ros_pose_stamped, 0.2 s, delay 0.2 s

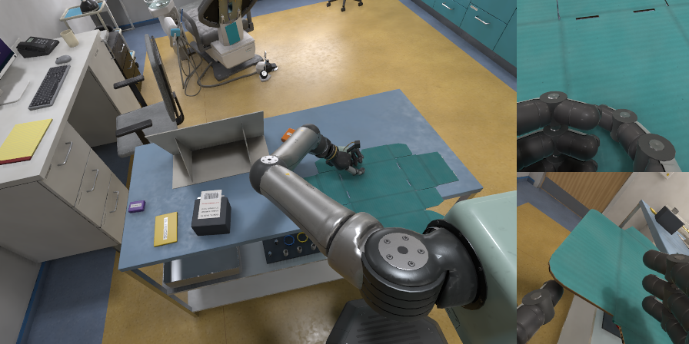R 197 -92 9, -2 98 -21, 74 15 65, 69, tips 0 -45 145, 23 42 146, 0 42 146, -23 43 146. L 569 39 19, -15 -74 -65, -97 24 -5, 0, tips 0 0 145, 23 -11 108, 0 -11 108, -23 -11 108. Base. Camera -43 410 893, 62 1 -78, -14 -98 -13
right_pose: {position: {x: 0.1975, y: -0.0921, z: 0.0092}, orientation: {x: -0.312, y: -0.713, z: -0.571, w: 0.261}}
right_gripper: {position: 0.0693}
right_thumb: {thumb_x: 0.0000, thumb_y: -0.0445, thumb_z: 0.1450}
right_index: {index_x: 0.0230, index_y: 0.0425, index_z: 0.1464}
right_middle: {middle_x: 0.0000, middle_y: 0.0425, middle_z: 0.1464}
right_ring: {ring_x: -0.0230, ring_y: 0.0428, ring_z: 0.1464}
left_pose: {position: {x: 0.5694, y: 0.0391, z: 0.0188}, orientation: {x: 0.554, y: -0.721, z: 0.273, w: 0.314}}
left_gripper: {position: 0.0000}
left_thumb: {thumb_x: 0.0000, thumb_y: 0.0001, thumb_z: 0.1450}
left_index: {index_x: 0.0230, index_y: -0.0112, index_z: 0.1081}
left_middle: {middle_x: 0.0000, middle_y: -0.0109, middle_z: 0.1081}
left_ring: {ring_x: -0.0230, ring_y: -0.0108, ring_z: 0.1084}
base: {forward: 0.0000, left: 0.0000, turn_left: 0.000}

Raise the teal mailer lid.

right_pose: {position: {x: 0.1971, y: -0.0838, z: 0.0102}, orientation: {x: -0.315, y: -0.713, z: -0.570, w: 0.261}}
right_gripper: {position: 0.0695}
right_thumb: {thumb_x: 0.0000, thumb_y: -0.0445, thumb_z: 0.1451}
right_index: {index_x: 0.0230, index_y: 0.0428, index_z: 0.1464}
right_middle: {middle_x: 0.0000, middle_y: 0.0428, middle_z: 0.1464}
right_ring: {ring_x: -0.0230, ring_y: 0.0424, ring_z: 0.1463}
left_pose: {position: {x: 0.5686, y: 0.0394, z: 0.0061}, orientation: {x: 0.556, y: -0.721, z: 0.272, w: 0.312}}
left_thumb: {thumb_x: 0.0000, thumb_y: 0.0002, thumb_z: 0.1452}
left_index: {index_x: 0.0230, index_y: -0.0110, index_z: 0.1078}
left_middle: {middle_x: 0.0000, middle_y: -0.0114, middle_z: 0.1078}
left_ring: {ring_x: -0.0230, ring_y: -0.0108, ring_z: 0.1088}
base: {forward: 0.0000, left: -0.0001, turn_left: 0.000}
